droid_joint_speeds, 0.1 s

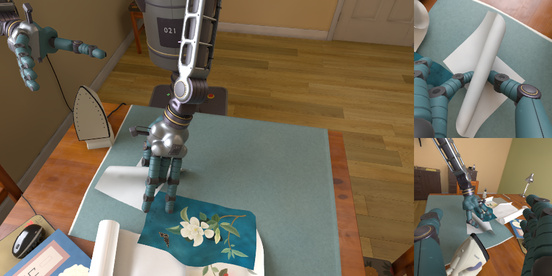R joints 49 45 9 111 73 68 -86, 670 -253 336, 56 83 -7, 82 -54 19, 202, tips 0 -119 232, 37 116 235, 0 116 235, -37 116 235. L joints -6 72 -13 76 47 25 -16, 856 -3 30, 23 -43 -87, -90 -43 -3, 22, tips 0 23 229, 37 -132 229, 0 -28 231, -37 -143 223. Torso joints 174. Camera 1454 241 859, -69 -5 -73, -7 100 0

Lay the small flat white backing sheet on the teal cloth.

[0.00, 0.00, 0.00, 0.00, 0.00, 0.00, 0.00, 0.00, 0.000, 0.000, 0.000, 0.000, 0.000, 0.000, 0.000, 0.000, 0.000, 0.000, 0.000, 0.000, -0.01, -0.01, 0.00, 0.01, 0.00, 0.00, 0.01, 0.93, 0.000, -0.019, 0.001, 0.000, 0.013, 0.004, 0.000, 0.018, 0.005, 0.000, 0.000, 0.000, 0.000]
